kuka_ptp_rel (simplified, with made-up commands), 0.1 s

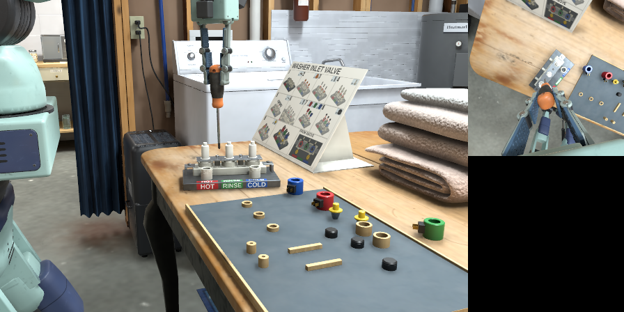R joints 11 55 79 93 124 -79 -146, 447 307 1021, 1 0 -100, 67 -74 1, 32. Torso joints 374. Camera 160 -765 1112, 28 93 -25, 96 -29 0

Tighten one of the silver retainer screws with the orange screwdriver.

GRIP(0.2)
